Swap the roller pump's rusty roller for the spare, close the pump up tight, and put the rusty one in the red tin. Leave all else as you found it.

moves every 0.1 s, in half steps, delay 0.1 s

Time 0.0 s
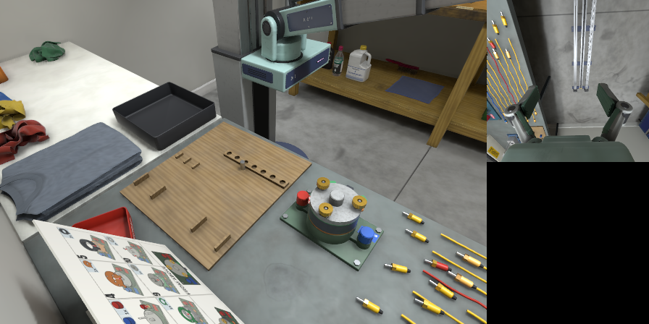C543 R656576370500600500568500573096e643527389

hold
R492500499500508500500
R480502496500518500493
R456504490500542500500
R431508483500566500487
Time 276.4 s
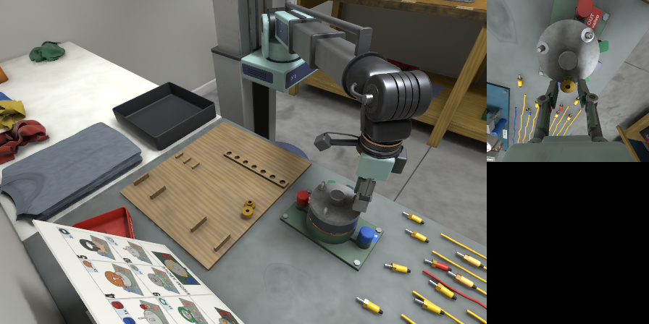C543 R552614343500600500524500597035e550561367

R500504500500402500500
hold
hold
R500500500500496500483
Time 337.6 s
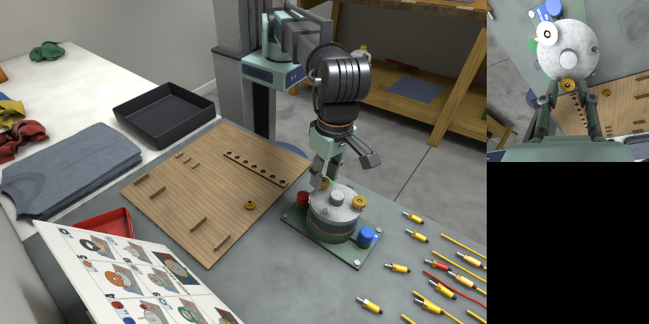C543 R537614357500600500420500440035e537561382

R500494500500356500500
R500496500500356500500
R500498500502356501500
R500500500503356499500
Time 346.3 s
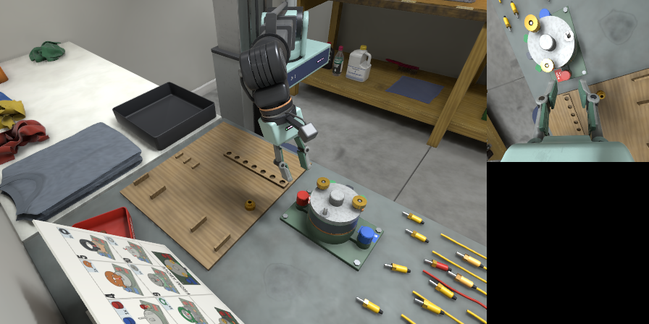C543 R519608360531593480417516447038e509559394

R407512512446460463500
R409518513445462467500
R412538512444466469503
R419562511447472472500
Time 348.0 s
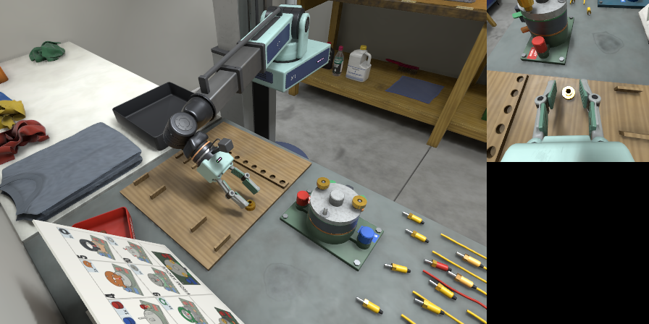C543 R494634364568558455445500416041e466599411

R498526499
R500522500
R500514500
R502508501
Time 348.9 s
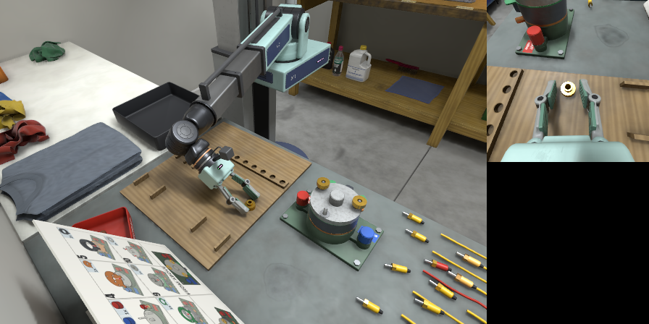C543 R494639364568558455445500416041e466604411

hold
hold
hold
R500500500500500500495
hold
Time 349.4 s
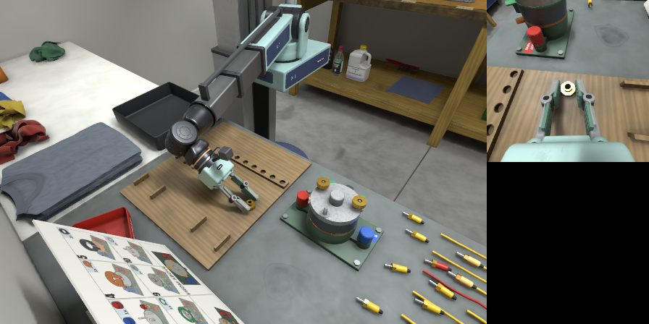C543 R494639364569557455445501416027e466604411

hold
R498488499503500503500
R497478501505500509500
R492474503513500521500
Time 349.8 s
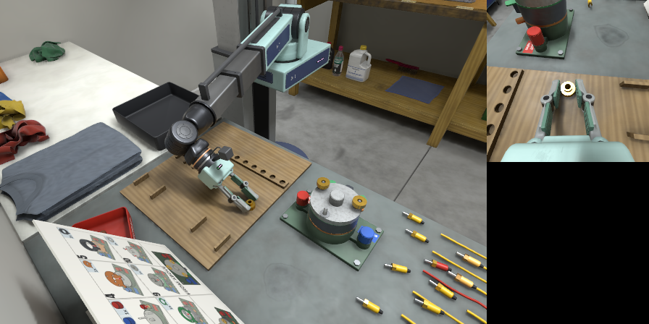C543 R494638363568558456445501416027e466604411

R488480508522500534500
R483488508527500542500
R483492510529500548500
R483494508531500548500
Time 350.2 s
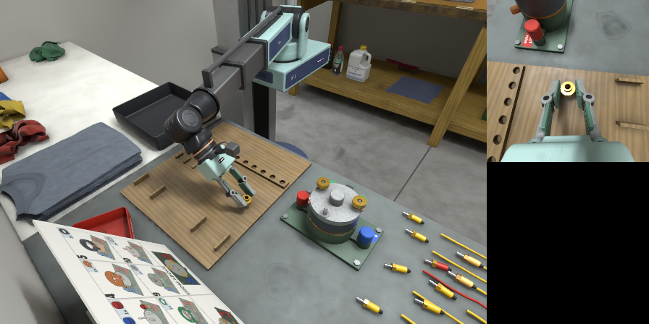C543 R492635365556575464445500416027e469593408

R483496508531500548500
R483496508531500548500
R483498508531500548500
R483498508531500548500
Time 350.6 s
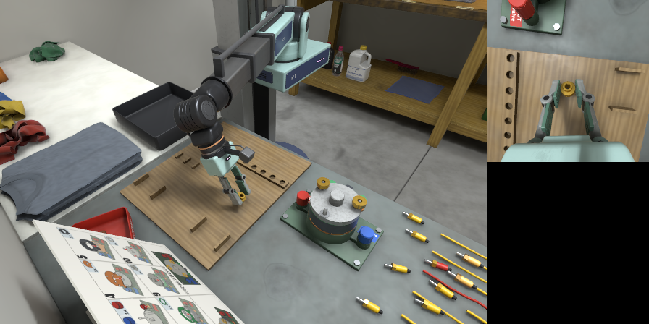C543 R489634366532592479446500416026e478584402

R483498508531500548500
R483500508532500547500
R483498508532500547500
R484500506531500548500
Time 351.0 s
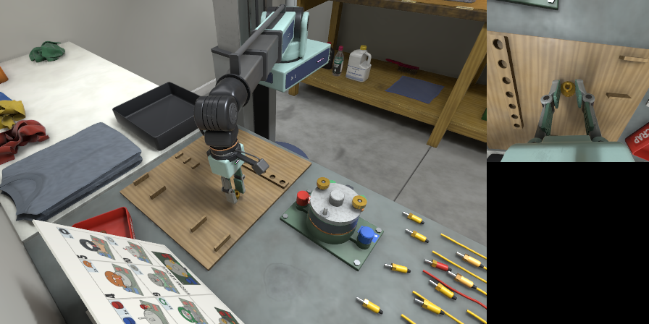C543 R486634367506600497445500416026e489579394

R484500506531500548500
R486502507531500548500
R483502508531500548500
R485504509531500548500
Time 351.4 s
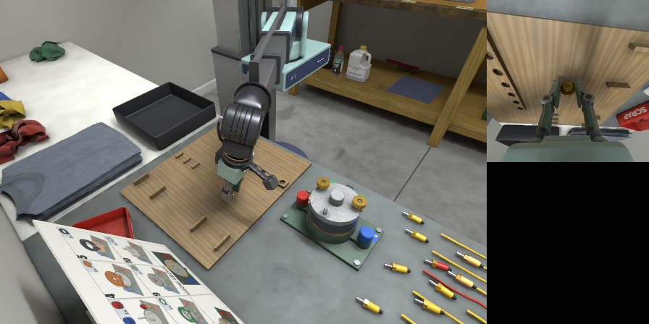C543 R483634369478596515445501416026e500580386

R483506508530500546500
R489512506523500536500
R491518505517500525500
R497520503
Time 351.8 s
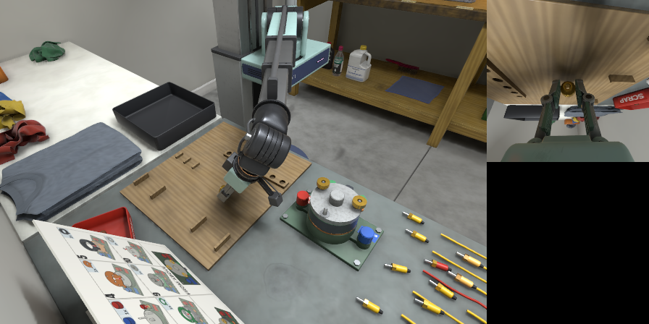C543 R481636370456585530445500416026e509587378

R497516501504500506500
R498510499
R500508500500500500512
R500504500
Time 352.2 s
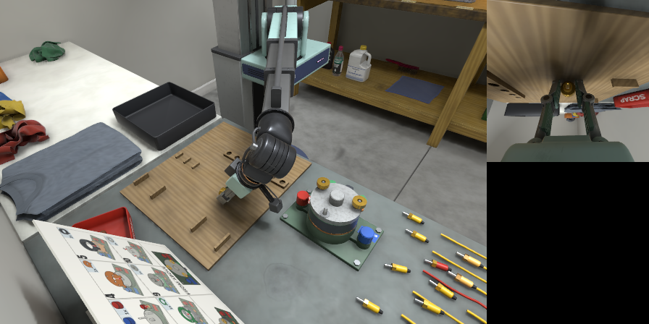C543 R480638370452582532445500416026e511591377

hold
hold
hold
hold
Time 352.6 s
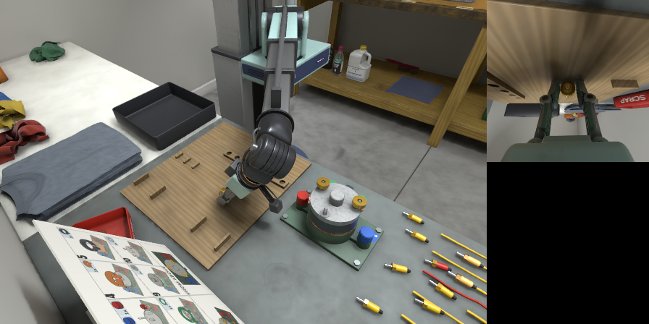C543 R480638370452582532445501416039e511592377

hold
hold
hold
R499496502491500490500
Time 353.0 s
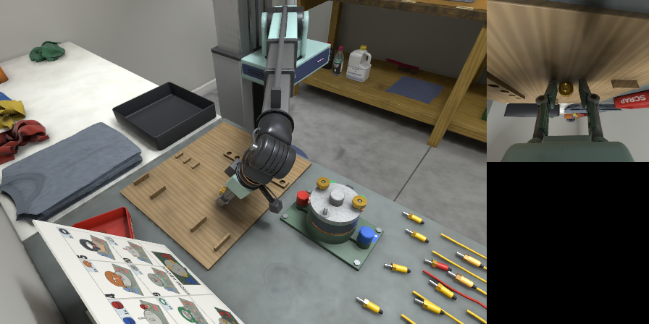C543 R480638370452582532445501416038e511592377

R498494504484500476500
R498492506475500463500
R498490506471498457500
R498492506469498452500
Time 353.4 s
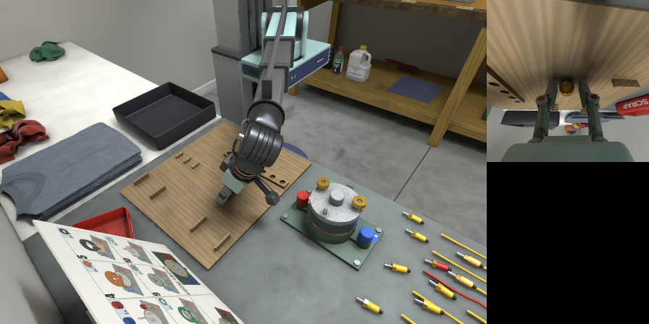C543 R480638371464590524445500416038e507588380

R495494507467500451500
R493496506468500449500
R494496504467500451500
R494498504467500451500
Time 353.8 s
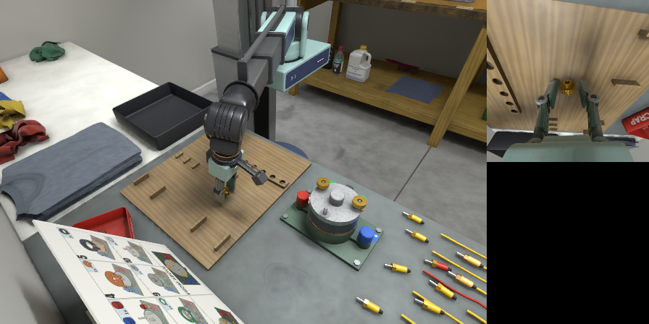C543 R479637372491599506446501416038e493582391

R494500504467500451500
R494500504468500449500
R494500504468500449500
R494502504468500449500
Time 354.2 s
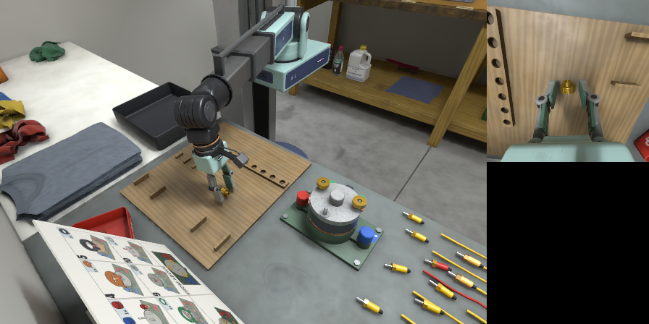C543 R478637372520597487446500416038e478582401

R494502504467500451500
R496502505467500451500
R497504503467500451500
R497504503469500452500
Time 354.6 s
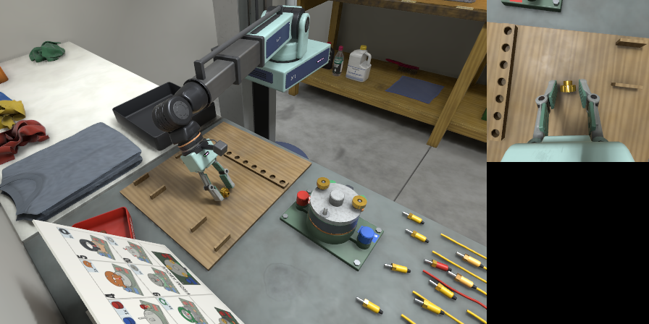C543 R478637373546583470446500416038e465589411

R495504502472500455500
R497504503476500461500
R497504501480500470500
R497502501488500482500
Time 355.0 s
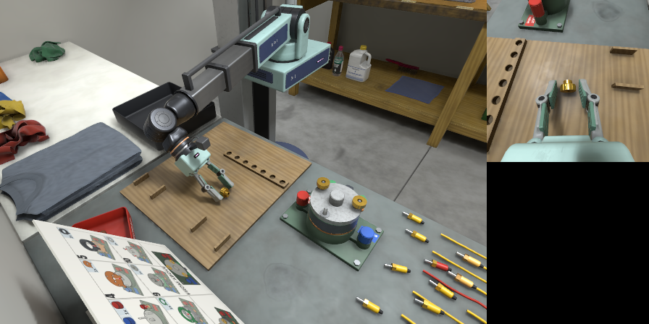C543 R477638373565563458446500416038e454599418

hold
hold
hold
R499500502501502498500
R498500504499502497485
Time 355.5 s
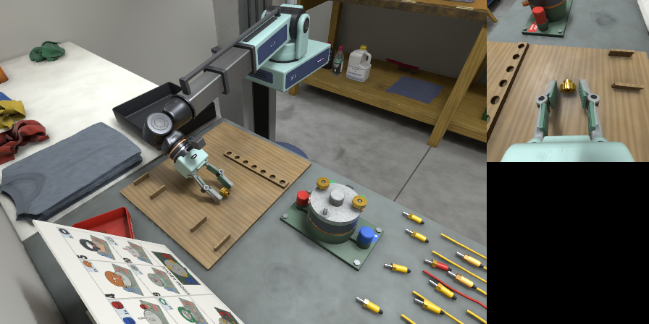C543 R477638373569558456446500416038e451603419

hold
hold
hold
hold
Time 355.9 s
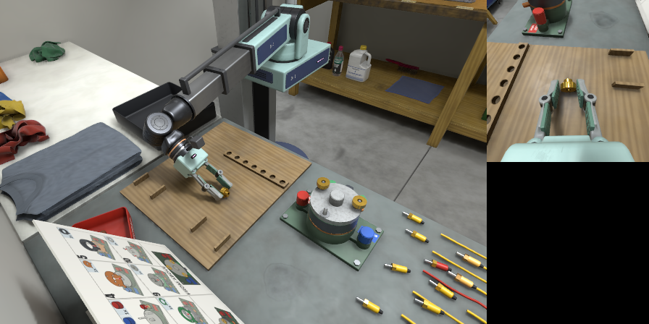C543 R477638374569557455445500416027e451604420

hold
R498500499500500500494
hold
hold
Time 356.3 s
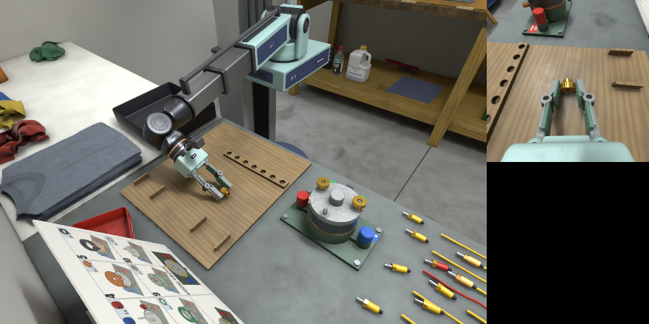C543 R477638374569557455445500416027e451604420

R500500500
R500498500502500501500
R503492499506500507500
R503484499509500515500
R503480499517500527500
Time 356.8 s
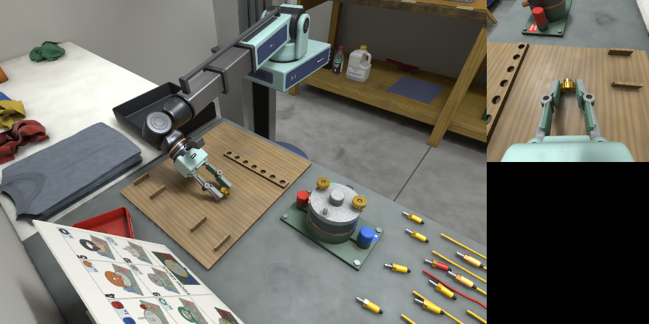C543 R476637374568559456445501416027e451603420

R503484499524500539500
R503488497530500546500
R506492496533500549500
R506492496532500551500
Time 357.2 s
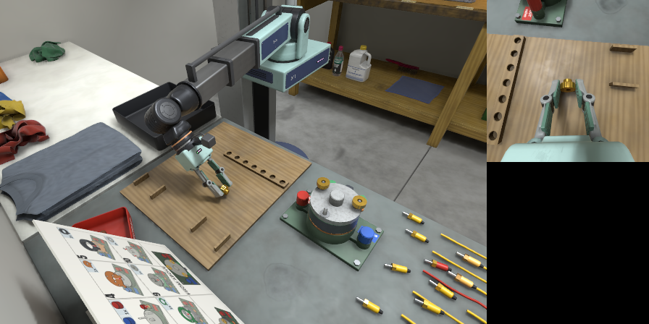C543 R477635374553577466445500416027e458592416

R506494496532500551500
R506494496532500551500
R506496496533500549500
R507498494533500549500
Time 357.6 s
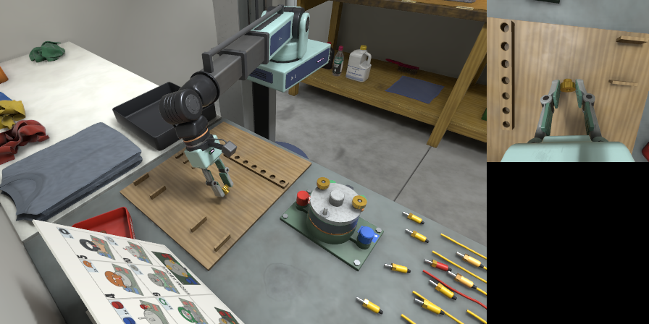C543 R478634373528594482445500416027e471583407

R506500496532500551500
R507500494532500551500
R506500496534500552500
R507500494534500552500
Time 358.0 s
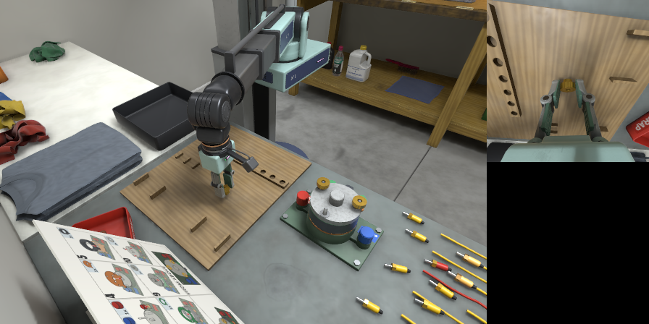C543 R479634372499600501445500416027e486579397

R506502496533500549500
R506504496533500549500
R506508496531500548500
R506512496528500545500
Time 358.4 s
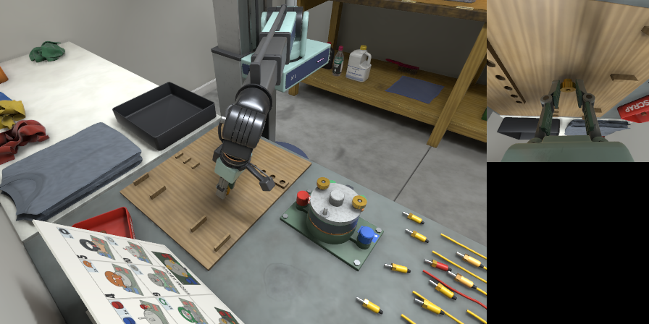C543 R480634371471593520445500416027e500582386

R506516496523500536500
R503516499516500522500
R501514498
R500510500
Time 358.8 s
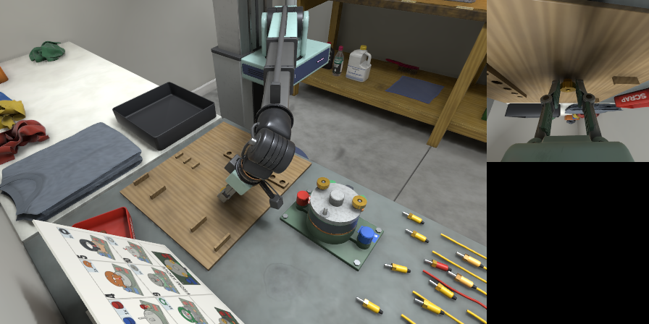C543 R481637371453582532445501416027e511590378

R500506500500500500515
R500504500
hold
hold
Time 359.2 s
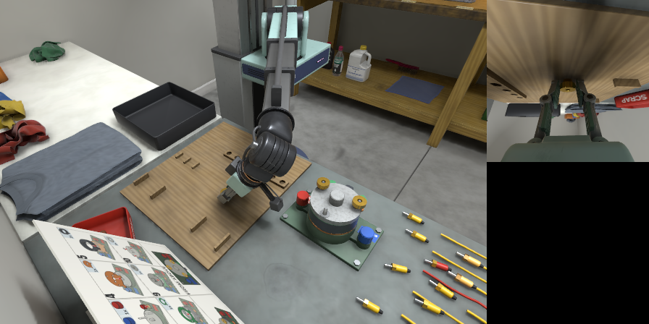C543 R481638371453582532445501416037e512591377

hold
hold
R500486500
R500472500501496498500
R499466502508474482500
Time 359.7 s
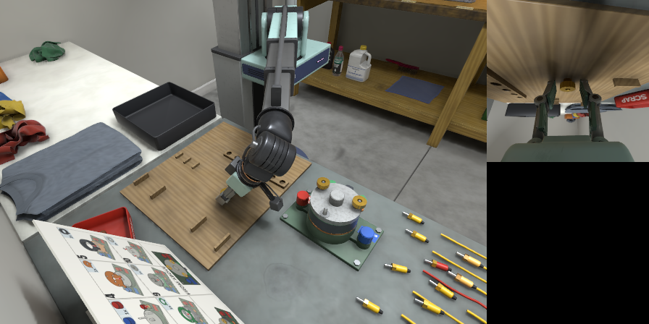C543 R481637371453582532445501416042e511591378

R497470501513446464500
R497478503517424451500
R497486501518412444500
R497490501515406445500
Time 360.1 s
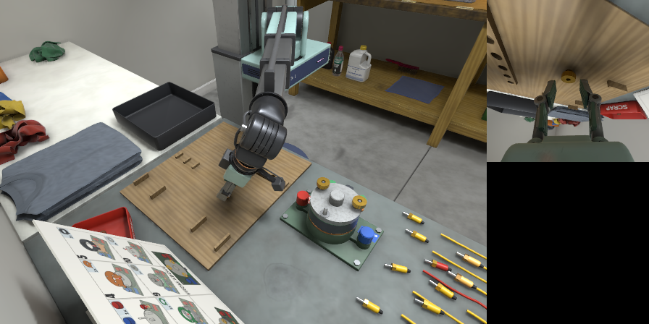C543 R481632371461589525474515405042e508584381

R496490500512402448500
R497492503506398450500
R497492503503396453500
R497494503497396457500
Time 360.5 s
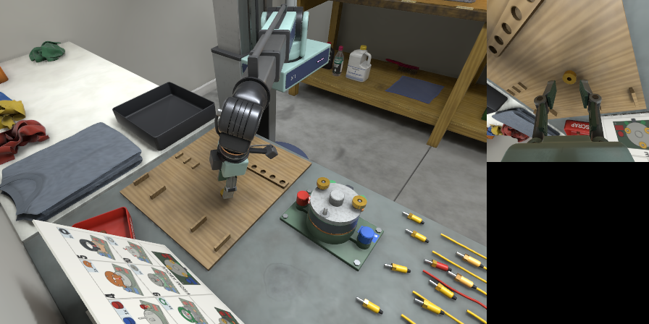C543 R480631371479597514535521408042e499578387

R497494503493398462500
R497496501490412467500
R497496501491430476500
R498498499493456486500
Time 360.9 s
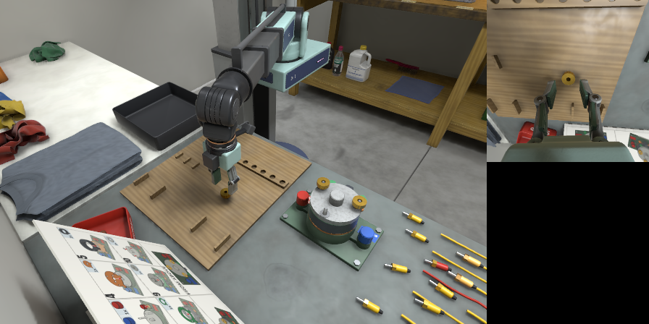C543 R479630372496600503581505441042e490576393

hold
hold
R500500500
hold
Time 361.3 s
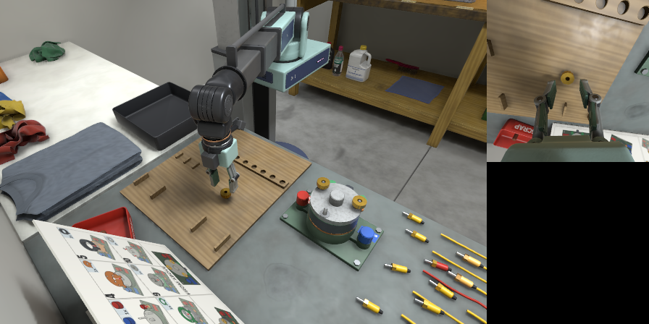C543 R479630372500600500588500453042e487575395

hold
R501508503
R501518503
R501530503
R500536500
R500534500
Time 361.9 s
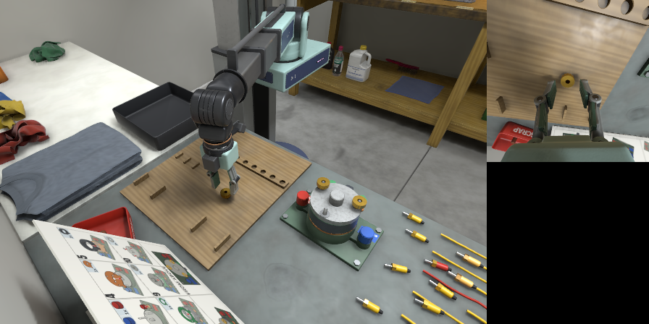C543 R479633372500600500588500453042e487577396

R500526500
R500516500
hold
R500504500
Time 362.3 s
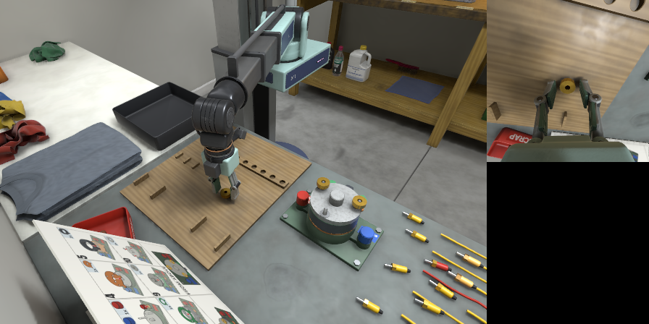C543 R479637372500600500588500453042e487581396

hold
R500502500500500500476
R500500500
hold
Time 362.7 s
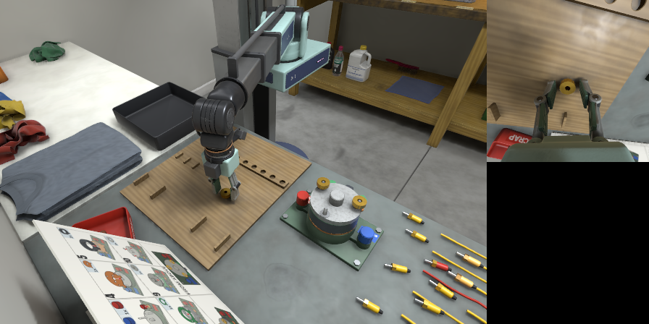C543 R479637372500600500588500453038e487582396

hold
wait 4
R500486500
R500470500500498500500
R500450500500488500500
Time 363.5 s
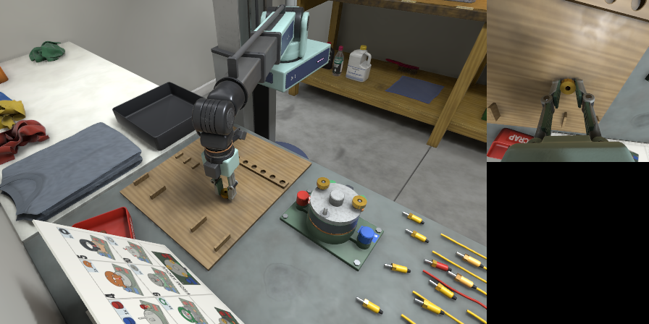C543 R479637372500600500588500453026e487582396

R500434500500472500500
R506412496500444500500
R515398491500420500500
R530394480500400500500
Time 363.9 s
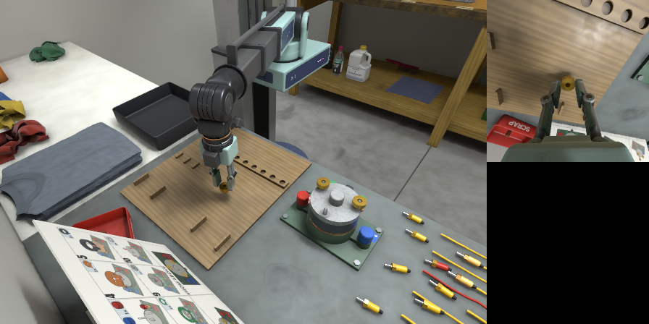C543 R480627372500600500594500466027e487573396

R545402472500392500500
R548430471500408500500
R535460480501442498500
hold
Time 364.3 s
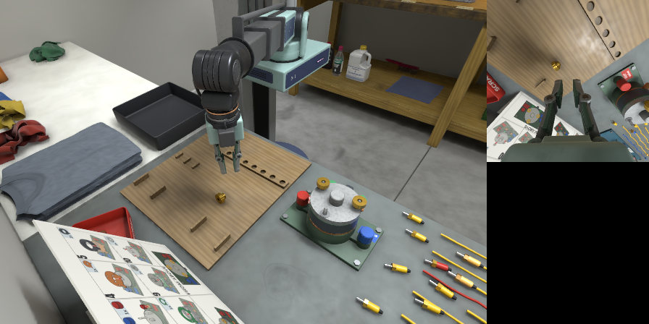C543 R486610368500600500597500522018e492558392

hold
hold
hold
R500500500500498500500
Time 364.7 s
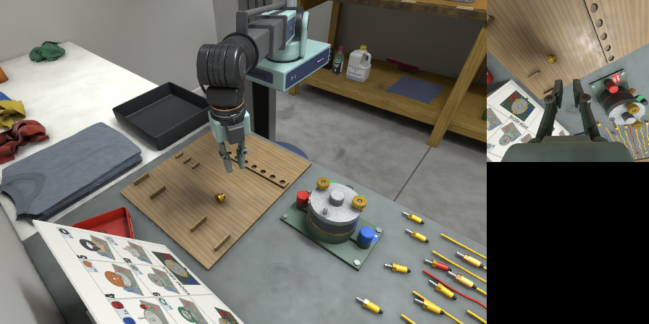C543 R488609367501600500594499533018e494557391

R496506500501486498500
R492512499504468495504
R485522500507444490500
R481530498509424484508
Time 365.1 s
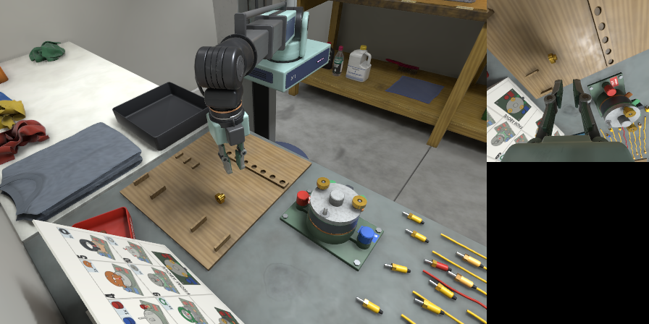C543 R487610367502600501590497543018e493557390

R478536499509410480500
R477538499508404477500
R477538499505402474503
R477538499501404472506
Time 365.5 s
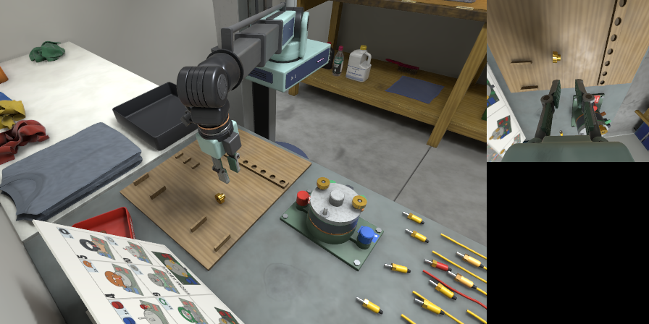C543 R484615367511599510557486581029e486562386

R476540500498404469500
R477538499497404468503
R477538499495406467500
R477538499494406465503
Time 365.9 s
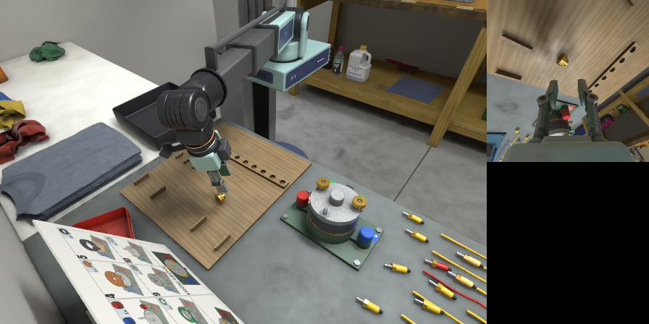C543 R480622367521596518503481598035e477569381

R477538499490408463500
R478538499488412462500
R480534500488426468500
R485528500487444475500
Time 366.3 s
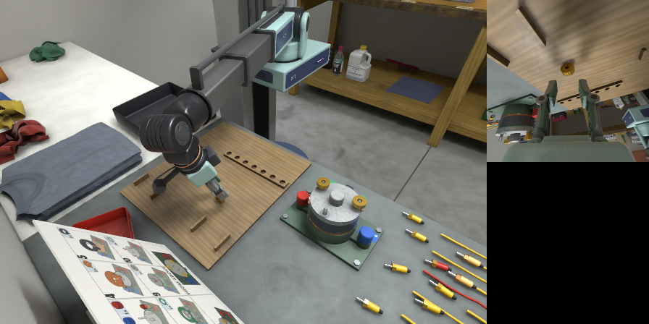C543 R476628367529592526450492586038e469577375

R491516500491466485500
hold
hold
hold
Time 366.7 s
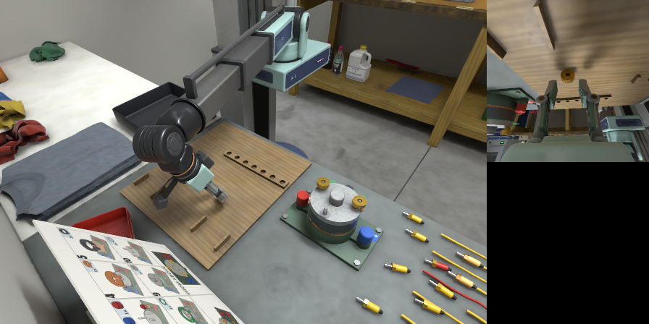C543 R474631367532591528434501575039e465581374

R501500498500500500500
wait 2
R500510500
R500520500503500499500
R499528502
